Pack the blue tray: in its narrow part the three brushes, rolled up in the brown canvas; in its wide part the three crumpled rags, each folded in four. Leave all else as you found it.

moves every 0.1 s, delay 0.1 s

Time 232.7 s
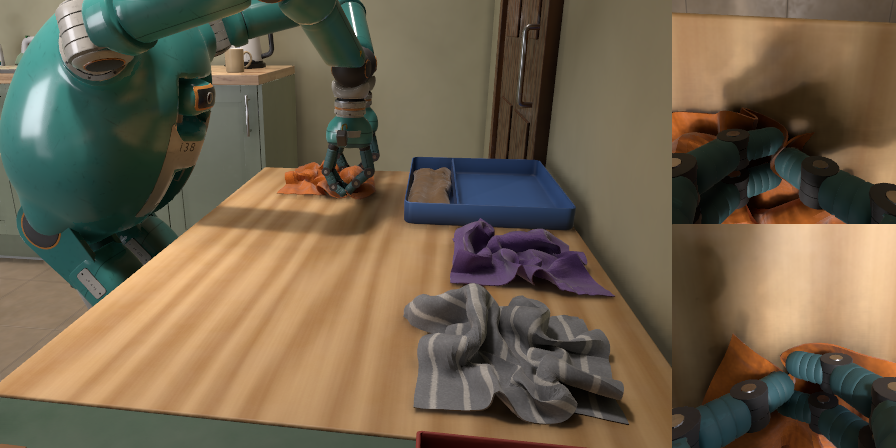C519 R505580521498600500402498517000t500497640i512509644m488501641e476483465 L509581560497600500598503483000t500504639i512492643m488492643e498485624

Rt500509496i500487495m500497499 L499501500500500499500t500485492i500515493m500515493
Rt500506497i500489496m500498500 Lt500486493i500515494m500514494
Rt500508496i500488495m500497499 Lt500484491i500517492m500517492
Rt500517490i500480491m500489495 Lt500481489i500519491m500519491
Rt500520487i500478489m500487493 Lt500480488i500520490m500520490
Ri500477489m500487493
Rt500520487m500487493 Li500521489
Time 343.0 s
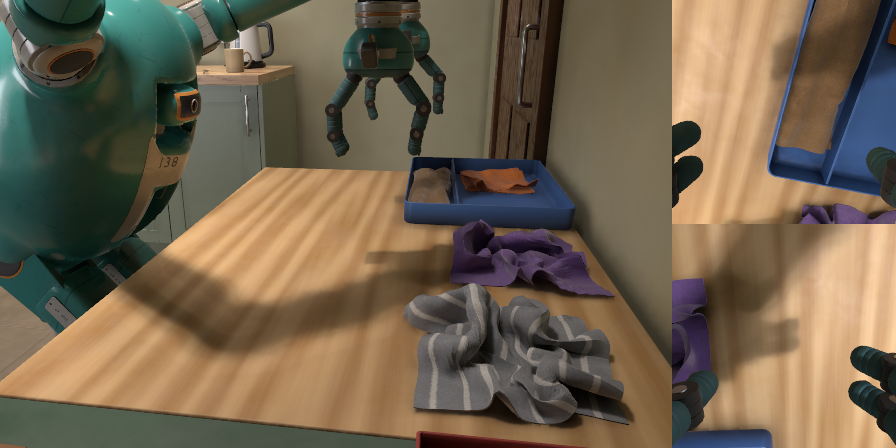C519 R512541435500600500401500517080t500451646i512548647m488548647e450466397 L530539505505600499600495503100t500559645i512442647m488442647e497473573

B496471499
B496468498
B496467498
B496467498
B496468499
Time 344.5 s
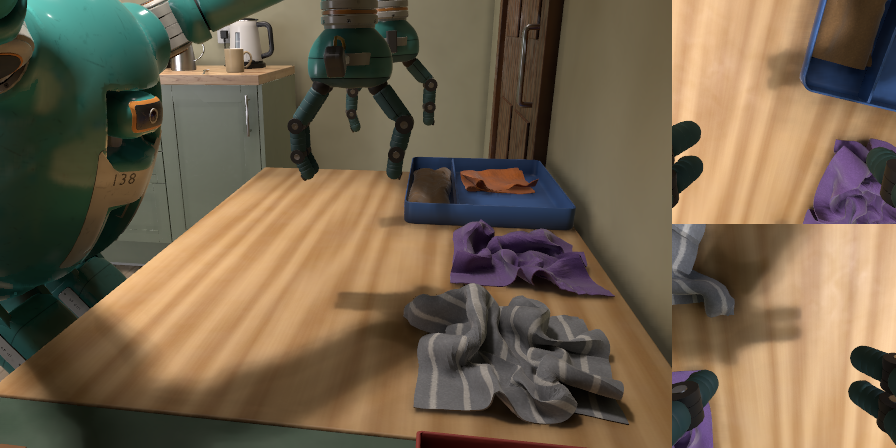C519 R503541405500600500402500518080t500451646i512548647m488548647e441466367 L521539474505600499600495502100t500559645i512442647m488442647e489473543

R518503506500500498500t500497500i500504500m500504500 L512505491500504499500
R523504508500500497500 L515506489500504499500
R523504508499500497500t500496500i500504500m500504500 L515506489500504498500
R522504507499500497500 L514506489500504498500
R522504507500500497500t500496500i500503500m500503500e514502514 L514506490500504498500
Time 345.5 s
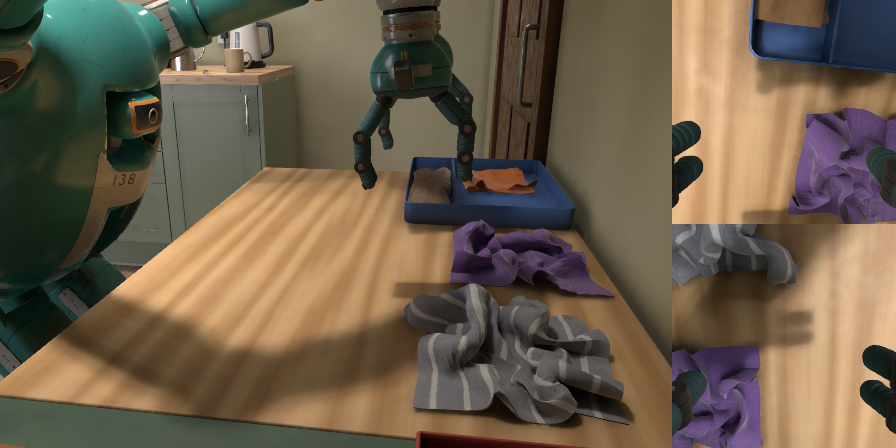C519 R523545411509600498402509517095t500443646i512555647m488555647e454470379 L534544464509600499599490488100t500559645i512442647m488442647e492480530

R520504507 L514505490500504498500
R512502504500500498500 L509503494
R504501501
hold
hold
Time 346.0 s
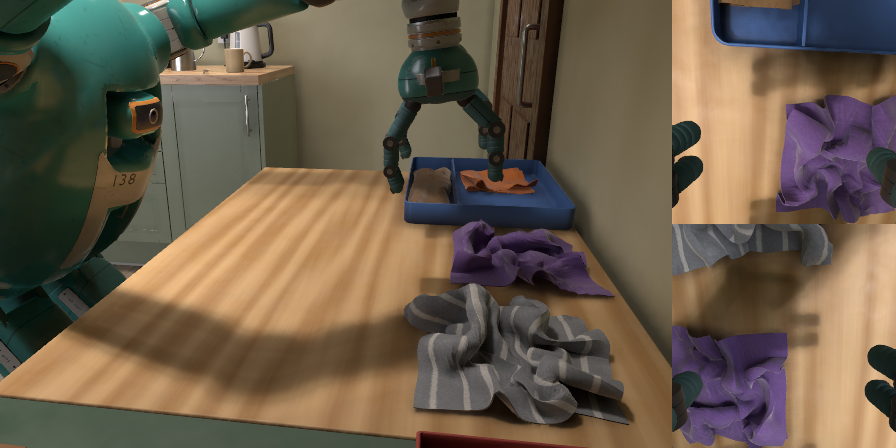C519 R532546414512599498402512517100t500441645i512558647m488558647e459473384 L540546460511599498598488483100t500559645i512442647m488442647e491483524

R497509503500500503500i500499499m500499499 L495510501500500503500t500499500i500501499m500501499
R494519506501500506500t500501500i500498499e507506507 L490520501501500505500t500498500
R493524507501500506500t500505501i500499500m500498500e508508507 L488524501501500506500i500501500m500501500
R494522506501500505500t500501500i500499500 L489522501501500506500i500501500m500501500
R493522506501500505500t500504501i500497501m500496501 L490522501501500506500t500499500
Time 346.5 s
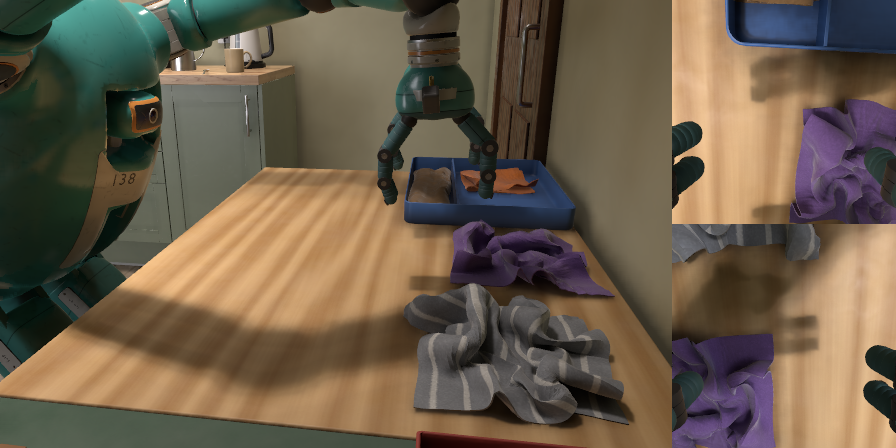C519 R529552416506600499402506517097t500443645i512556646m488557646e461476386 L536552461506600499598494483097t500558645i512443646m488443646e492486524

R494520506501500505500t500500499i500498500m500499500 L492521500501500505500
R495519505501500505500t500504500i500496500m500496500 L494520500501500504500t500496501i500504501m500504501
R496518505501500504500t500500499i500499500m500499500 L495519500501500504500t500498500i500502500m500502500
R497517504500500503500t500504500i500497500m500496500 L495518500500500503500t500495501i500505501m500505501
R497516503500500502500t500498500i500500499m500500499 L496517499500500502500t500499500i500501500m500501500
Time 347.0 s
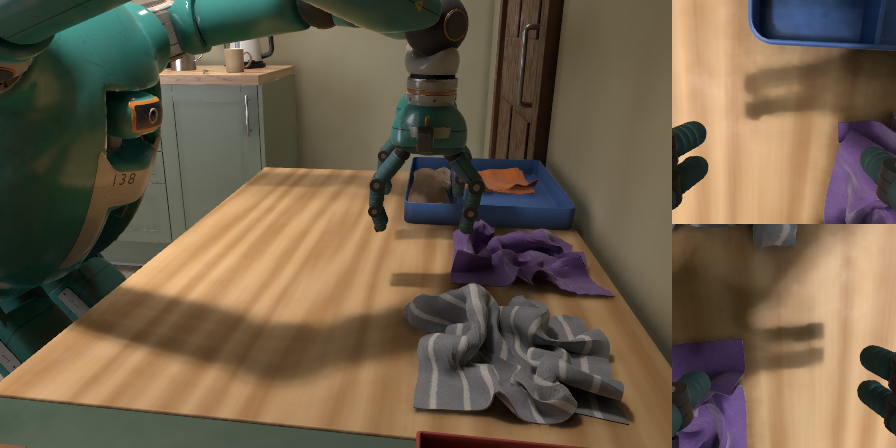C519 R526563418497600501402497517090t500446645i512553647m488553647e464482387 L532564461497600501599503483092t500555646i512446647m488446647e494493523

R498515503500500502500t500499500i500500499m500501500 L497517499t500497500i500504500m500504500e501507496
R499514502i500501500 L498517498500500501500t500501500i500499500m500499500e500506495
R500514501m500501500 L500516498
R501512501e502504503 L501515499i500498500
R500512501e502503503 L502514498
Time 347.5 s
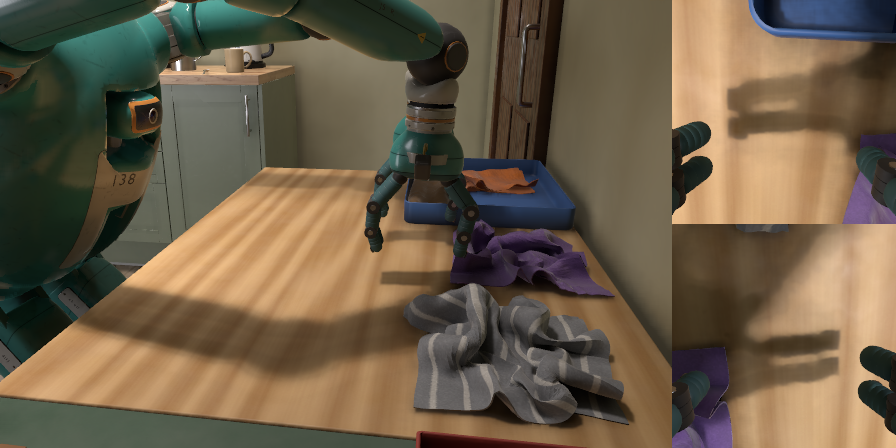C519 R525571420494600501402494517090t500446645i512553646m488553647e466487389 L530573460494600501598506483089t500553646i512448647m488448647e494498521

R500511501 L503511497
R500510501 L503507496
R501508500 L504503495
R501507500 L504502494
R500507500 L504502495
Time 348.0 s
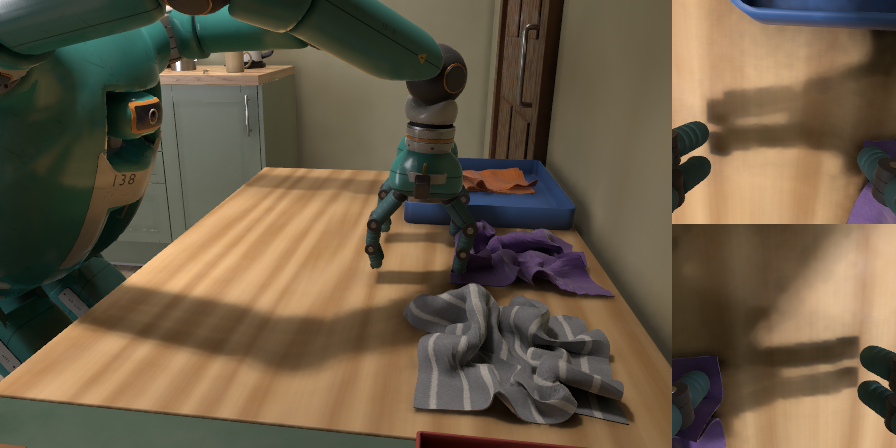C519 R526577420494600501402494517090t500446645i512553647m488553646e467490390 L532578458494600501598506483090t500554646i512447647m488447647e493502518

R500506500 L502503497
R500505500 L501504499
R500503501 L500505500
R500502500 L500504500
R499502500 L499503500
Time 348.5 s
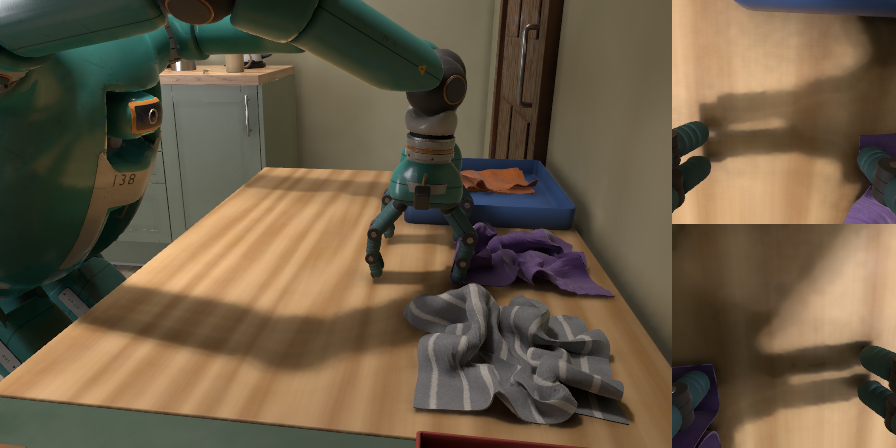C519 R526579420494600501402494517090t500446645i512553647m488553646e468491390 L533579457494600501598506483090t500554646i512447647m488447647e493504515

R497501499 L497502501
R495501499 L495502502
R492501499t500501501 L492501504t500499500
R488501499 L488501505
R484501499 L484501506t500498500
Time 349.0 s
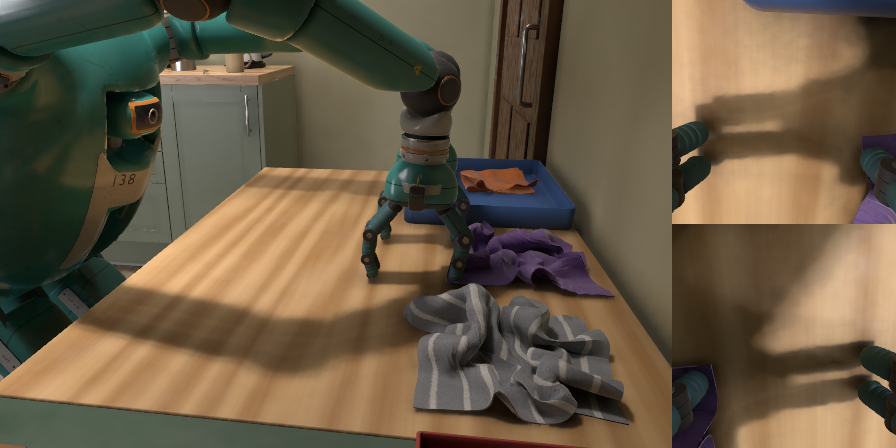C519 R524580420495600501402495517091t500445645i512553647m488553646e467490389 L531580458495600500598505483091t500555646i512447647m488447647e493503518

R481501499501500501500e493491489 L481501507
R478501498t500503500 L479502508
R476501499 L477502508t500498500
R475502499 L476501509e501489515
R474501499 L475501509t500497500
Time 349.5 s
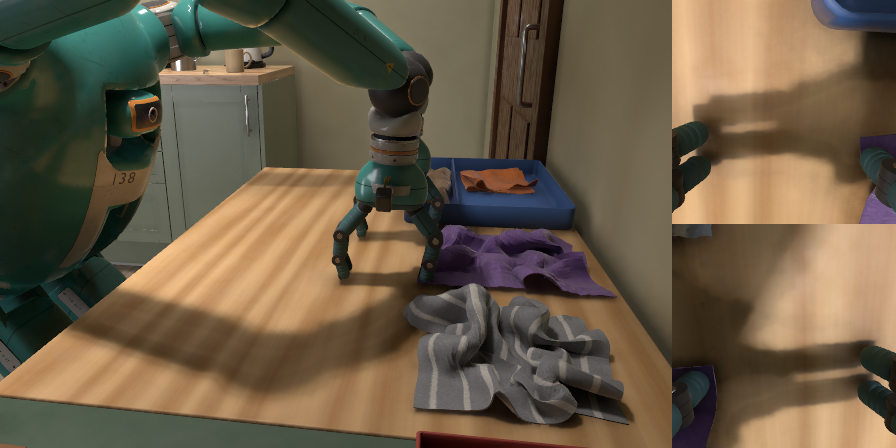C519 R513580420495600501402495517090t500446645i512553647m488553646e463486382 L521580461495600500598505483091t500555645i512447647m488447647e495499526

R473501499e491490491 L475501509
R474501499e492490493 L476501509t500497500
R475501499 L476501509
R476501499 L477501508
R476501500t500502501 L477502507
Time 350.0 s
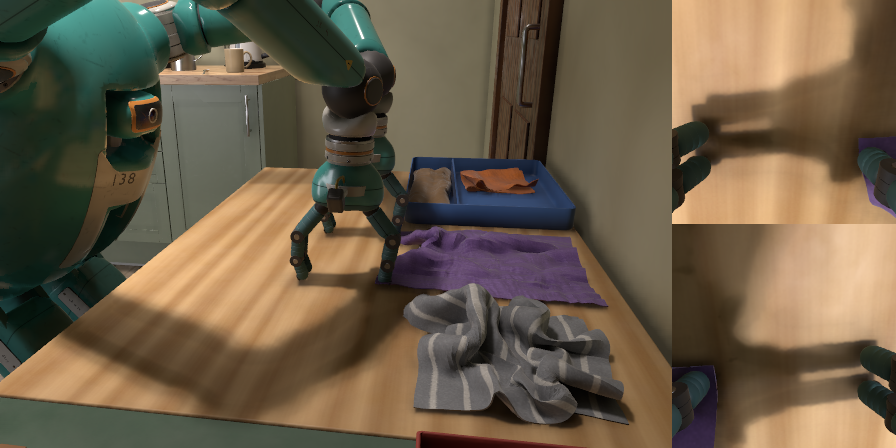C519 R500580419495600501402495517090t500446645i512553647m488553646e457480377 L508580466495600500598505483090t500554645i512447647m488447647e495494533

R475501500 L477502508
R475501499 L476501508e499493506
R474502499e492494494 L476501508t500498501
R473502499e492493495 L475501508
R473501500t500503500 L475502508
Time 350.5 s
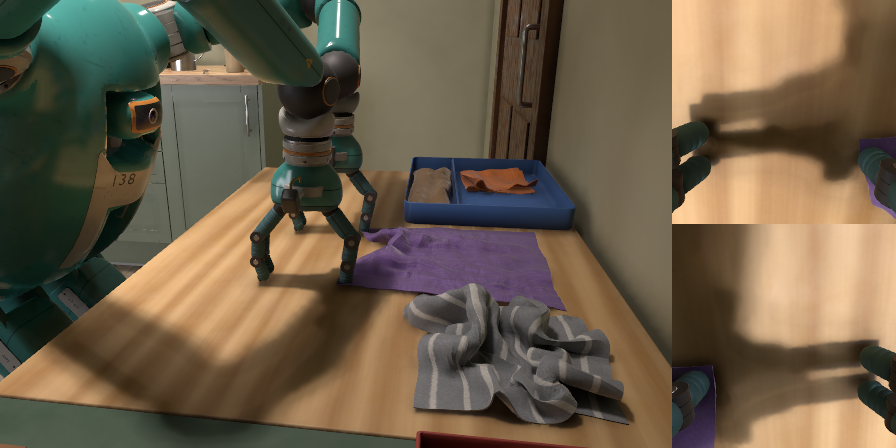C519 R487580419495600501402495517091t500445646i512553647m488553646e452477372 L495580470495600500598505483090t500554645i512447647m488447647e494491538

R472501500 L474502508
R472502499e490503488 L473502509
R474502499e490506487 L475502509
R483501500e494506491 L484502505
hold
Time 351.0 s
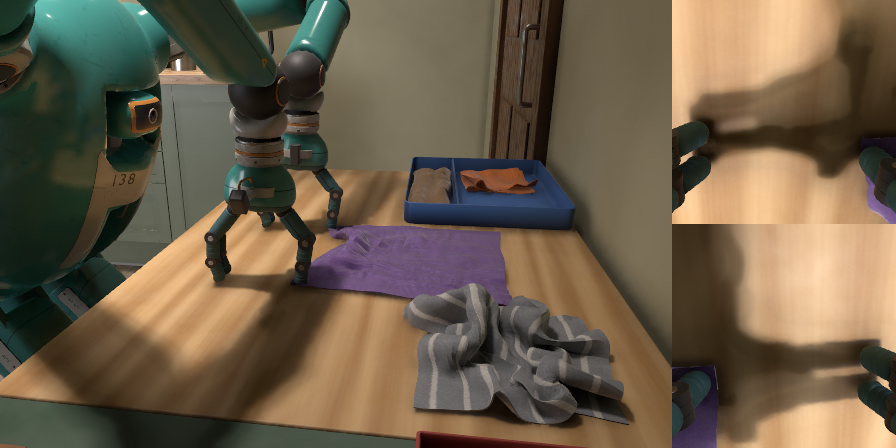C519 R473580419495600501402495517090t500446646i512553647m488553646e446476367 L482580474495600500598505483091t500555645i512447647m488447647e494488541

L500502500
hold
R500502499 L500502501
R497502499 L498502502
R493502498t500500499 L496502503
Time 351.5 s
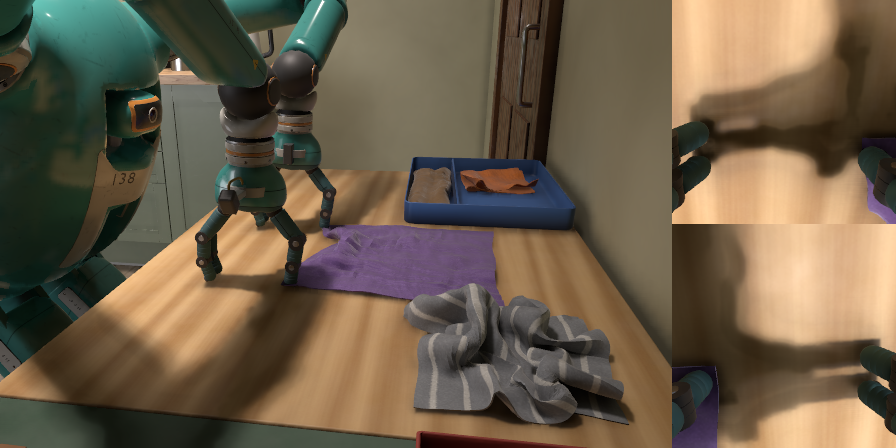C519 R471580419495600501402495517089t500447646i512553647m488553646e446477366 L480580475495600500598505483090t500554646i512447647m488447647e494488541

R491501497t500501500 L494502503
R492501496t500501500 L493502504
R492501497 L494502504
R492501497 L494502504
R492501497t500501501 L494502504t500497501
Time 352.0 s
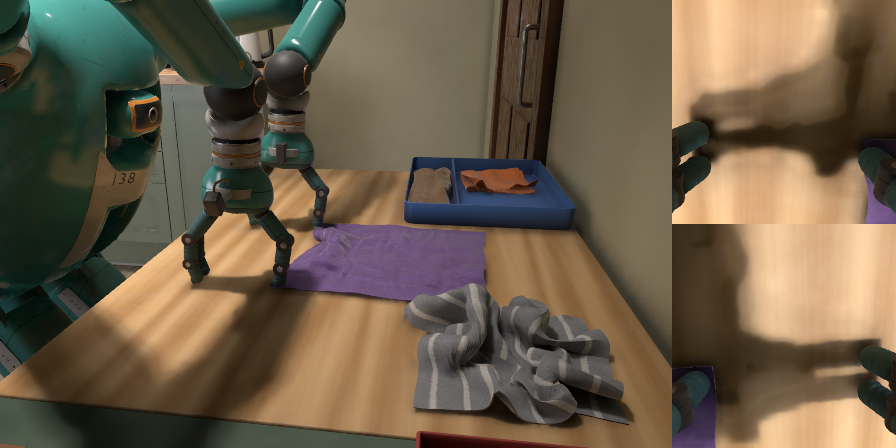C519 R466580418495600501402495517090t500446645i512553647m488553646e444477363 L477580476495600500598505483090t500554646i512447647m488447647e493488542

R492501497 L494502504
R492501497 L494502504t500497500
R492501497 L494502503
R491501497 L494502503t500496500
R491501497t500503500 L494502504
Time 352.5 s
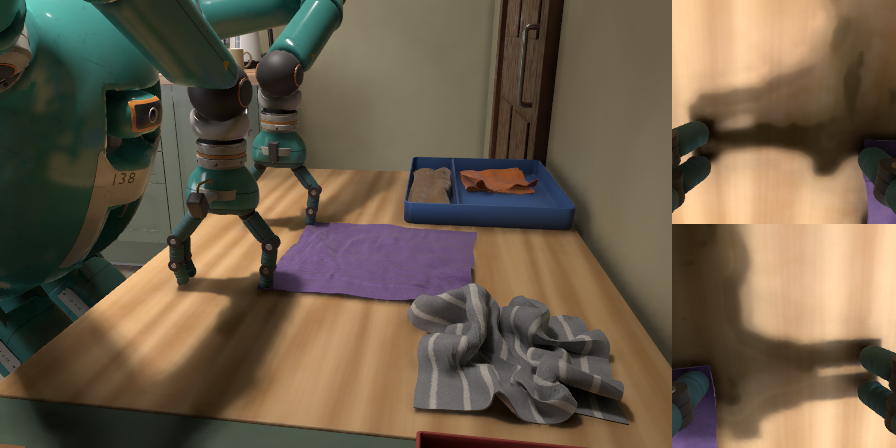C519 R462580416495600501402495517091t500445646i512553647m488553646e441477361 L474580478495600500598505483090t500554645i512447647m488447647e493487543

R491501497 L494502504
R493501498 L495502504
R496501498 L497502502
R498501499 L499502501501500501500
Lt500498501
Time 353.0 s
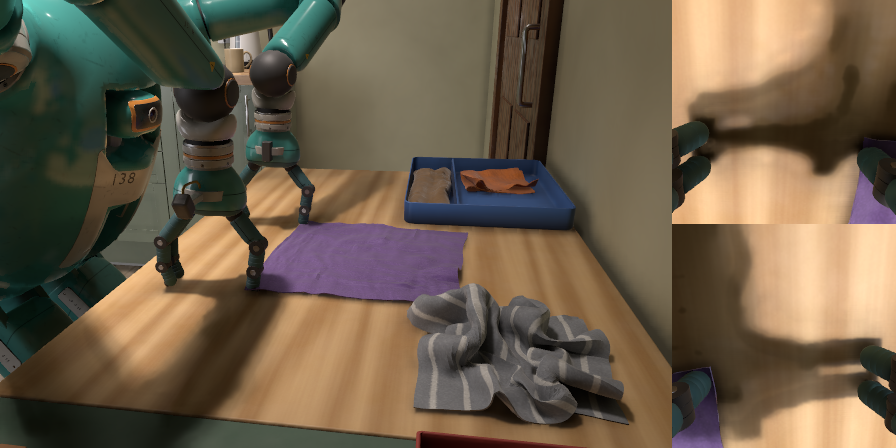C519 R459580415495600501402495517090t500446645i512553647m488553646e438478359 L471580480495600500598505483089t500553645i512447647m488447647e493487544

hold
Rt500501500 L500501501
R500498499 L500499501t500498500
R500494499 L501495500
R501491500 L501491499
R501490500m500499500e496492501 L501489499t500499500i500502500m500503500
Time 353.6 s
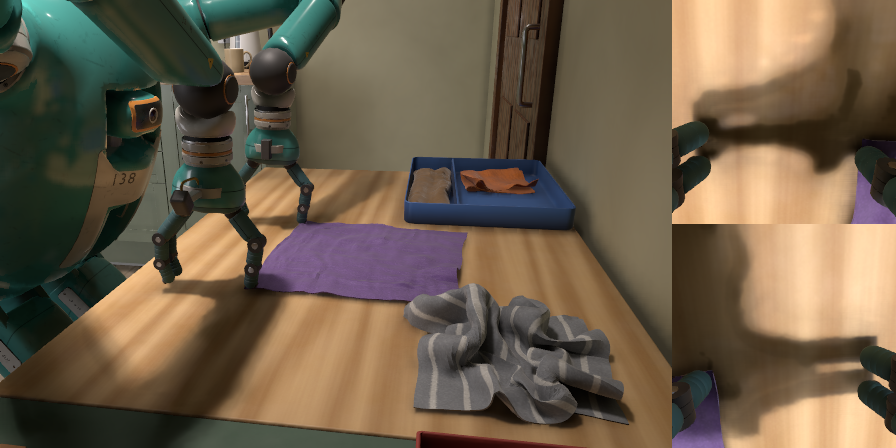C519 R458578415494600501402494517089t500447645i512553647m488553646e437477359 L471578480494600501598506483088t500552646i512447647m488447647e493487544

R502489500t500505500i500495500m500495500 L502489500t500495500i500504500
R505488500t500502500i500496500m500496500 L505489499t500498500i500502500m500502500e497490501
R510488499t500506500i500495500m500495500 L509488498t500498500i500502500m500502500
R514488497t500516499i500488500m500488500 L513487497t500488500i500510500m500510500
R518487497500500499500t500502500i500496500m500497500 L517487497500500499500t500498500i500504500m500504500
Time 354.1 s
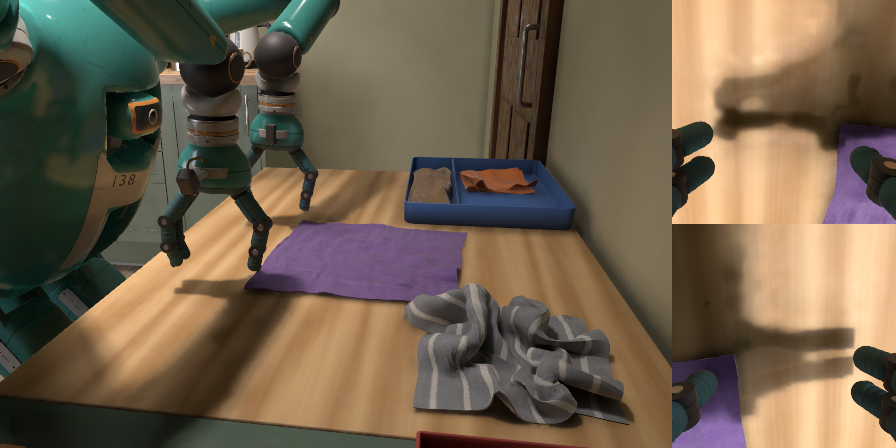C519 R461572415494600501402494517079t500452645i512548646m488548646e435474359 L474572479494600501598506483082t500549646i512450647m488450647e492482545

R522487497t500498500i500497500m500497500 L521487496t500500499i500504500m500504500
R526486496499500499500t500499500i500498500m500498500e504493506 L525486495500500499500t500502500i500502500m500502500
R530486495499500499500t500499500i500497500m500497500e506493507 L529485493500500499500i500504500m500504500
R534485495500500498500t500501500i500499500m500499500e507496507 L532485493499500498500t500497500i500504500
R537485495500500498500t500507500i500495500m500495500e509497508 L535485492t500496500i500505500m500505500
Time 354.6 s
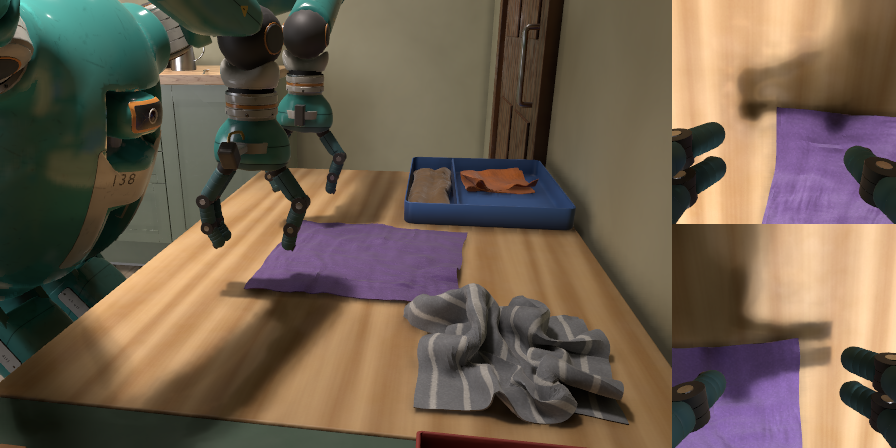C519 R475564413496600501402496517069t500456645i512542647m488542646e436471361 L487564477496600501598504483071t500545646i512457647m488457647e491480546

R540484494499500498500t500503500i500497500m500497500e511497510 L538484492500500498500t500496500
R543483493t500507500i500494500m500494500e513498511 L541483491t500495500i500505500m500505500
R546482493500500498500t500517497i500486498m500486498e516500513 L544482491500500498500t500495500
R545484493500500498500t500504500i500497500m500497500e516500514 L543483491t500497499m500503499
R529490496t500498500 L527490495t500489498i500509498m500509498
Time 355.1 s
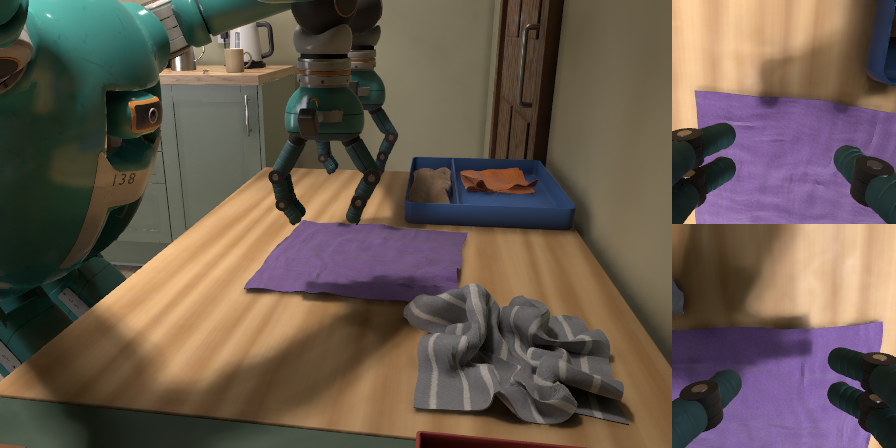C519 R498555409499600501401499517045t500469644i512531646m488531646e442470366 L509555472499600500599501483058t500538646i512463647m488463647e491479543

L510496498500500499500t500496499i500503499m500503499
R501499500 Lt500501500i500499500m500499500
Lt500504501
R500502500 L500503500
R501512502500501500500 L502512498500501500500
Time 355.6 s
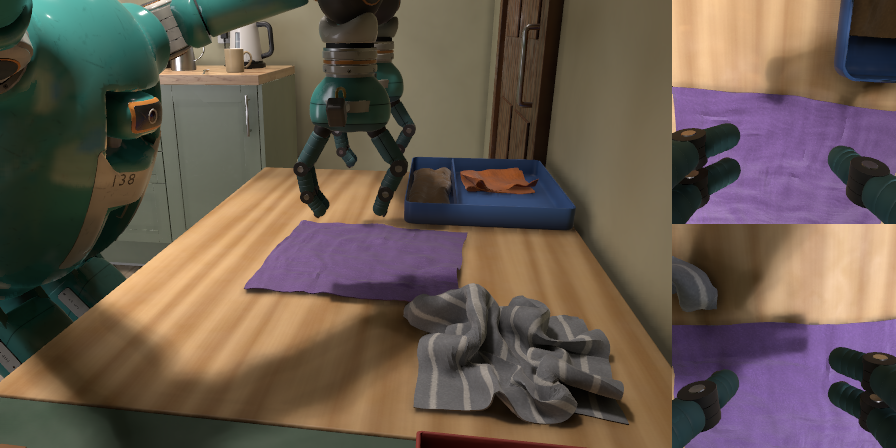C519 R503553408500600500401499517054t500464645i512535647m488535646e445470369 L514553471500600500598500483053t500536645i512465646m488466646e491480541

R501521503500502500500i500499500m500499500 L503522495t500499500i500501500m500500501
R501525503500502501500t500501500 L503526494500502501500t500499500i500501500
R502524503t500500501i500499500m500500501 L503524494e503511492
R502523503500501501500t500504500i500497500m500497500 L503522494500502501500t500496500i500503500m500503500
R501521503t500502500i500499500m500499500e508508504 L503520495t500500501i500501500m500501499
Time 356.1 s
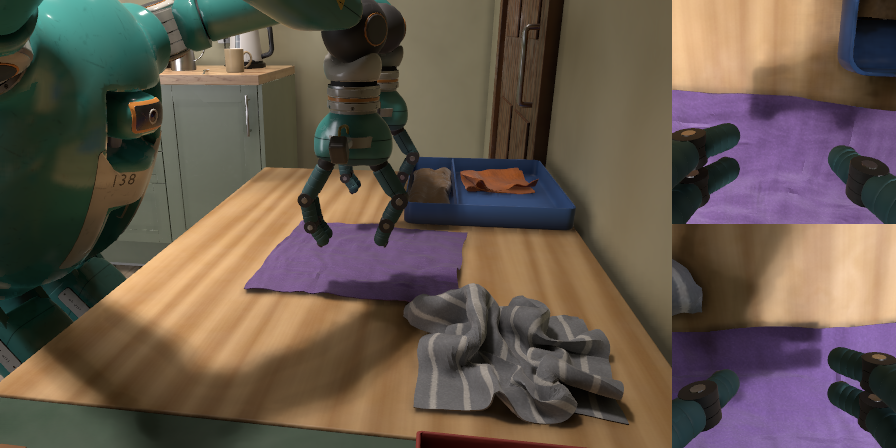C519 R504564410499600500402499519053t500464645i512534647m488534647e449475370 L515564469498600500598502480053t500535645i512466647m488465647e493485538

R501519502500501500500t500504499i500497499m500496499e507505505 L503520496t500496499i500503499m500504499
R501517502500502500500t500501500i500499500m500499500 L502518497500501500500t500499500i500501500m500501500
R500516502t500500501 L501516498
R500514501m500501500 L501514499t500501500
R500512500t500499500 L501512500t500501500
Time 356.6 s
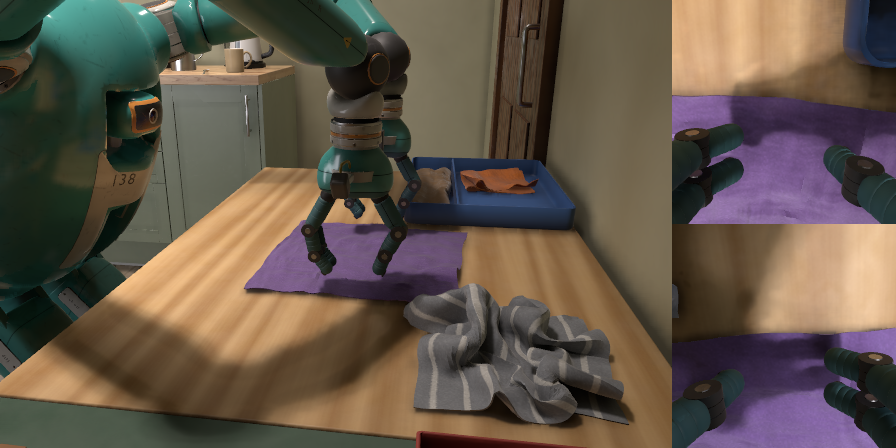C519 R504574411498600500402498522048t500467646i512532646m488532647e453479372 L516574467498600501598502478048t500533645i512468646m488468647e494492534

R500511500 L500511500
R500510500 L500510499
R500509500 L500509499
R500508500 L500508500
R500506500t500503500i500497500m500497500 L499506501t500497500i500503500m500503500
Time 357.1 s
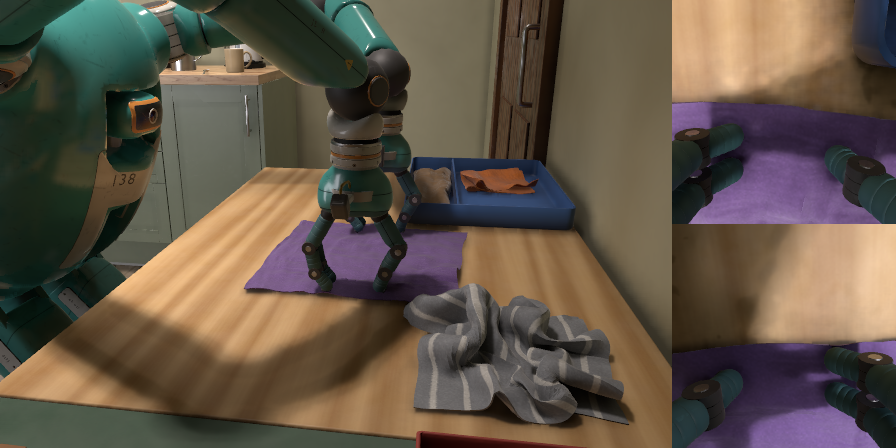C519 R504579411498600500402498522049t500466645i512532647m488532646e455482373 L516580467498600500598502478049t500534645i512468646m488467647e495495533

R499504500t500507499i500495499m500495499 L498503501t500494499i500504499m500505499
R497503500t500518496i500486497m500487497 L497502501t500484496i500512497m500512497
R496503500t500528490i500477494m500478494 L497502501t500473491i500521495m500521495
R497502500t500530487i500475492m500475492 L497501501t500469487i500525492m500525492
R497501501t500521491i500481494m500480494 L497500501t500478490i500521493m500521493
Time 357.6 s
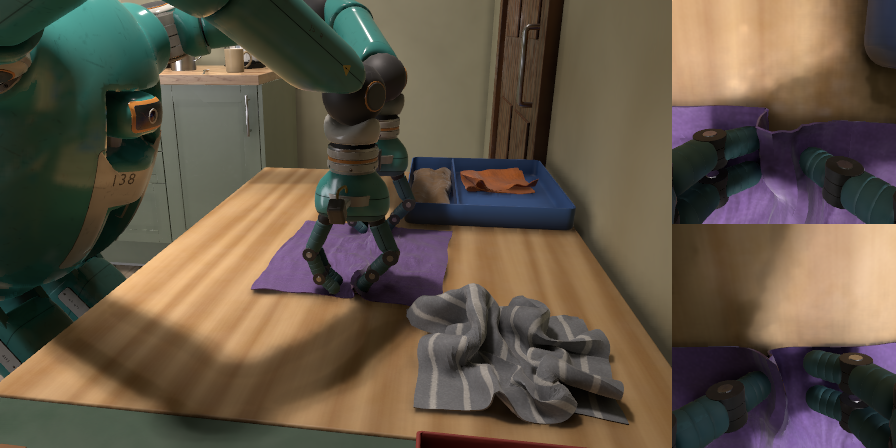C519 R503581411498600500402498522009t500489639i512515642m488516642e455483372 L515581467498600501598502478012t500512640i512483643m488483643e495496533

R496500501t500507500i500491499m500490499 L497500500t500491498i500511498m500512497
R496500501500500501500t500499504i500497502m500497502 L497500500t500499503i500505501m500505501
R496500500t500497504i500499502m500499502 L496500500500500501500t500501503i500503501m500502501
R497501500t500496504i500500501e499497501 L497500501t500502504i500502501m500501501e499496500
R497501501t500496503i500500501m500500501 L497501501
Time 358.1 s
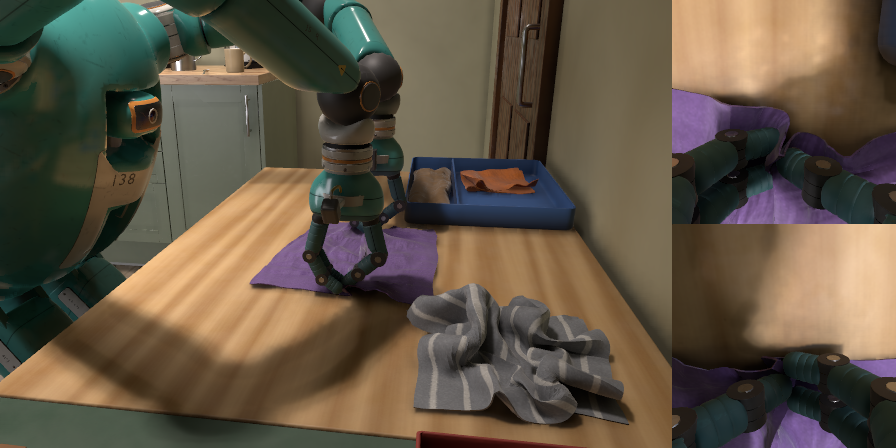C519 R501581412497600500402497522000t500495640i512507643m488508643e454482372 L513581467497600500598503478000t500505639i512491644m488491643e495496534

R497500501t500496503i500502502m500501502 L497500501m500502500
R497500501t500498502i500500501m500500501 L496500501t500498500i500504499m500504499
R497500501500500499500t500505498i500495498m500495498 L497500501500500499500t500491496i500509497m500509497
R497500501500500497500t500509496i500491497m500492497 L498500501499500497500
R498500500t500507497i500494498m500494498 L498500501t500493497
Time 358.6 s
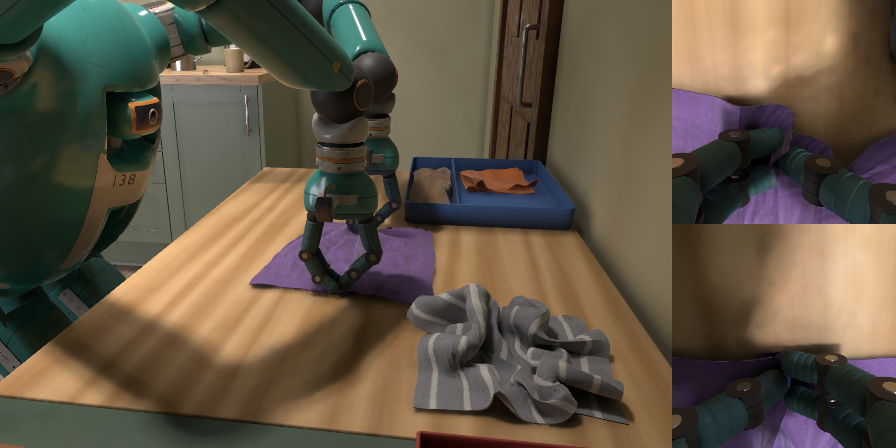C519 R500580412498600500402498522000t500495641i512506643m488506644e454481372 L512580468498600500598502478000t500506641i512492644m488492644e495494534

Rt500503500i500497500m500497500 Lt500494498i500506498m500506498
Rt500500501i500499500m500500501 Lt500496499i500505499m500504499
Rt500502500i500497500m500498500 Lt500493497i500507497m500506498
Rt500513493i500489495m500489495 Lt500484491i500515493m500515494
Rt500522486i500481490m500481490 Lt500477486i500521489m500520490
Rt500522486i500481490m500482490 Lt500477485m500520489
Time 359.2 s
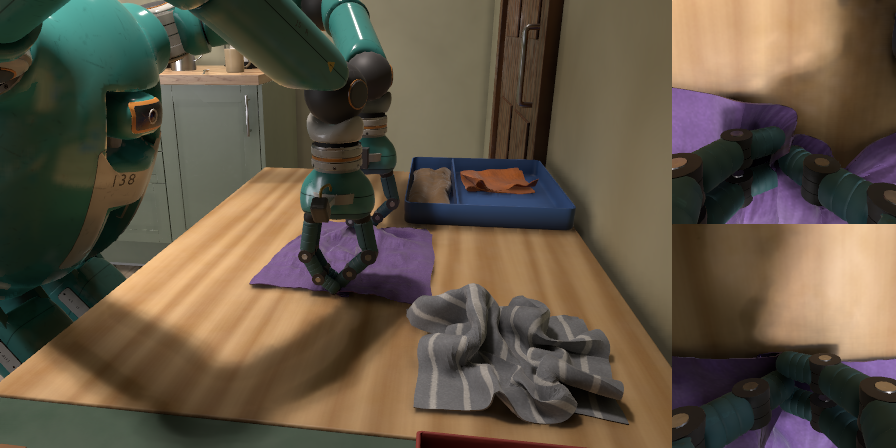C519 R499580412500600500402500522000t500498641i512503644m488503644e453481371 L511580468500600500598500478000t500505642i512493645m488494645e495493535

Ri500481490 Lt500476485i500521489m500520489
Rt500519487m500483490
Rt500519487i500482490
Rm500482490
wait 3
Rt500520487
hold
hold
R500496500t500519487
R500492499t500512492i500489494m500489494
R500490499t500495501i500504500m500504500
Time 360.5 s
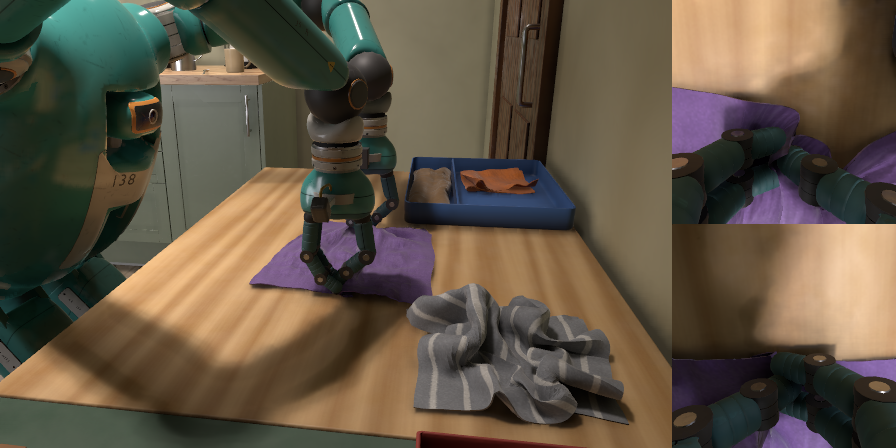C519 R499580412500600500402500522000t500501640i512501643m488501643e453480371 L511580468500600500598500478000t500505642i512493645m488494644e495493535

R500490499t500488505i500509503m500509503
R501490500t500480505i500517503m500516503
R501490500t500488504i500509502m500509502
R501490500t500487501i500512501m500512501
R501490500t500496500i500504500m500504500
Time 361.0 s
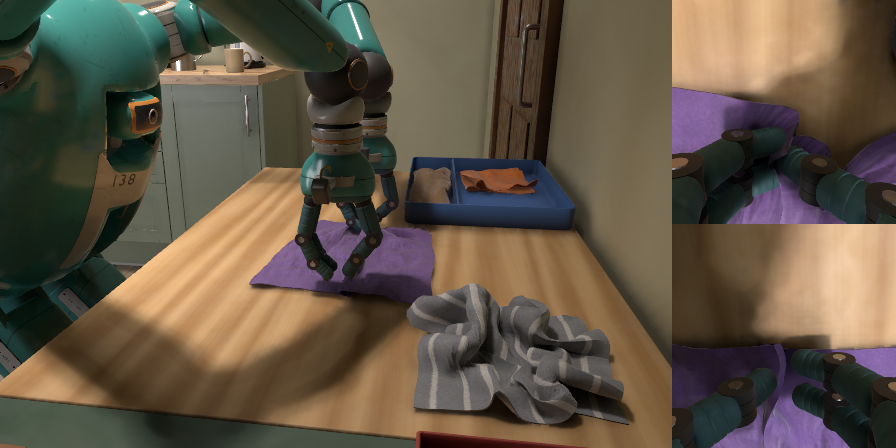C519 R499574412500600500402500522011t500485645i512514647m488514646e451478370 L511580468500600500598500478000t500505642i512493645m488494644e495493535

R502490500t500490500i500510500m500510500e499494502
R502491499t500496500i500504500m500504500e499494502
R502491499t500491500i500509500m500510500e498494501
R502491499t500496500i500504500m500504500
R503490500t500491500i500509500m500509500
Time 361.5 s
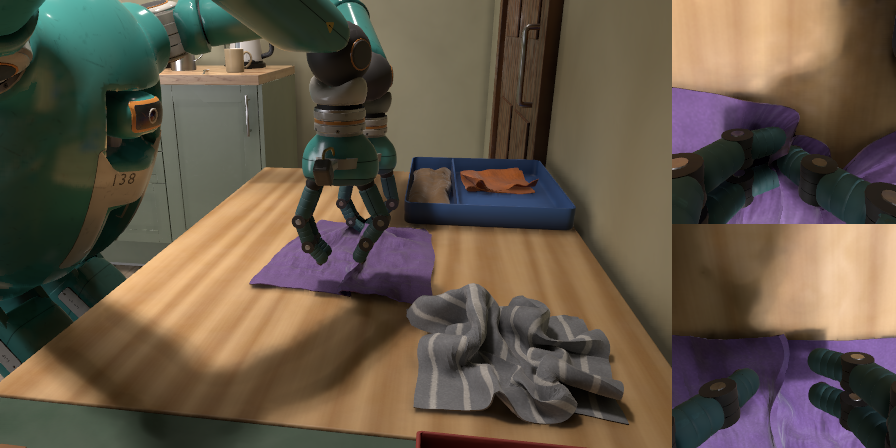C519 R500569412500600500402500522031t500475645i512523647m488524647e450475370 L511580468500600499598500478000t500505642i512493645m488494644e495493535

R503490500t500496500i500504500m500503500
R503490499t500492500i500508500m500508500
R503491499
hold
R501498500
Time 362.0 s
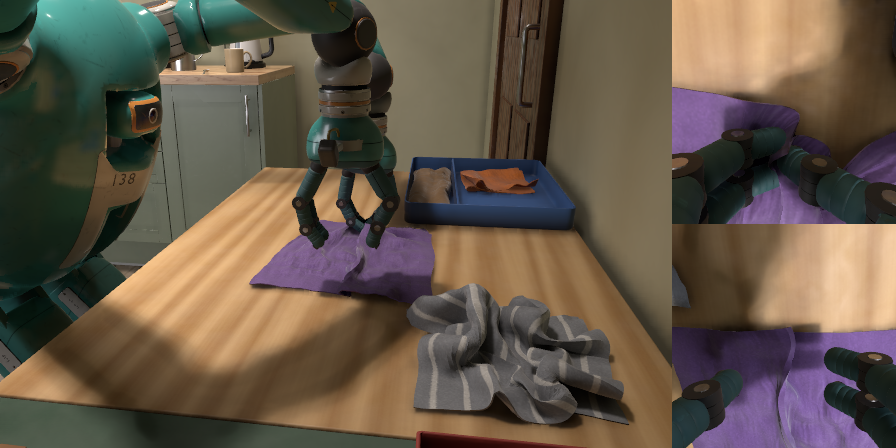C519 R502564411500600500402500522051t500465645i512533647m488533647e449474370 L511580468500600500598500478000t500505642i512493645m488494644e495493535

hold
hold
R513504499499499498500t500497500i500503500m500503500
R526508497499498496500t500496500i500504500m500504500
R530510496499498495500t500495500i500505500m500505500
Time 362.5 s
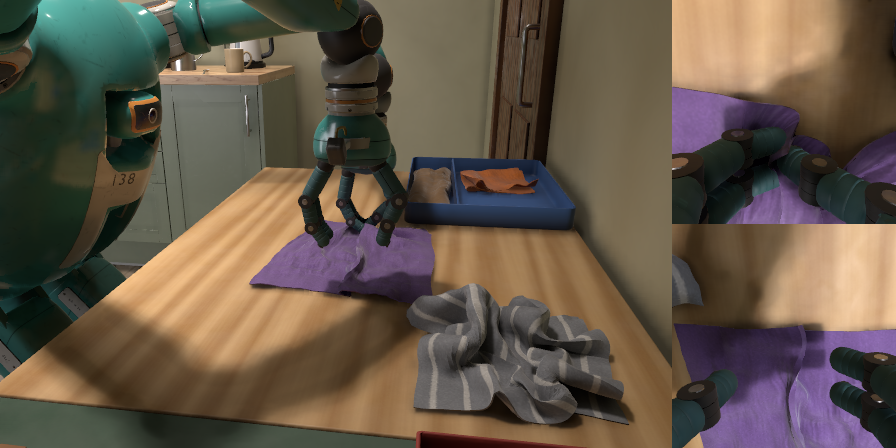C519 R506564411502600500402502521057t500462645i512536647m488536647e450474371 L511580468500600500598500478000t500505642i512493645m488494644e495493535

R528510496499499495500i500504500e512509509
R525510497499499496500t500496500i500505500m500505500e511507510
R523509497499498496500t500496500i500504500e510507509
R519509497t500495500i500505500m500505500
R516509498500499497500
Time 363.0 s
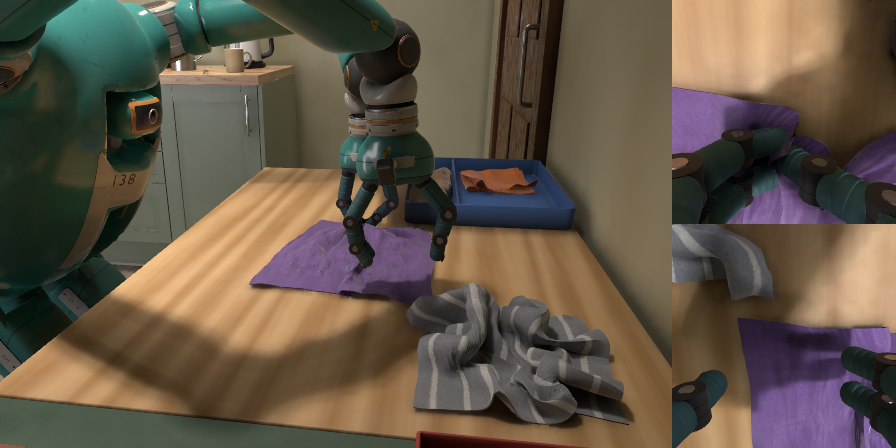C519 R520569409509600498402509518069t500456645i512543647m488543647e456479376 L511580468500600500598500478000t500505642i512493645m488494644e495493535

R512510498t500496500i500505500m500505500
R509509499500500498500t500497500
R505510500
R503510500
R501511499
